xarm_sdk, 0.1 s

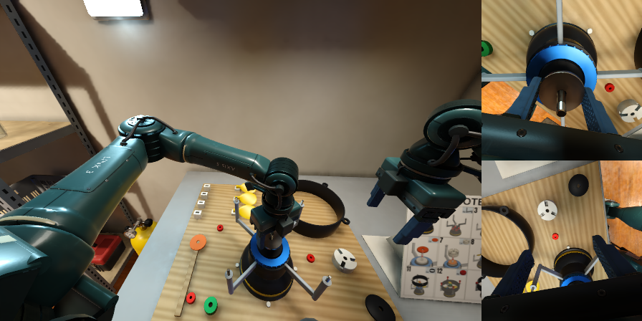R 431 -181 291, 0 0 -100, -97 -26 0, 82. L 374 44 174, 0 0 -100, 74 -68 0, 55. Base. Camera 113 32 580, 79 30 -54, 35 -94 0
right.set_servo_cartesian([430.8, -180.8, 291.5, 180.0, -0.1, -75.2])
right.set_gripper_position(630)
left.set_servo_cartesian([374.3, 44.4, 174.4, -180.0, 0.0, 47.5])
left.set_gripper_position(427)
base.move(0.0, 0.0, 0.0)

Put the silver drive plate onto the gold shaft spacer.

right.set_servo_cartesian([430.7, -180.7, 291.6, 180.0, -0.1, -75.1])
left.set_servo_cartesian([374.3, 44.5, 156.4, -180.1, 0.0, 47.5])
left.set_gripper_position(350)
base.move(0.2, 0.1, 0.0)
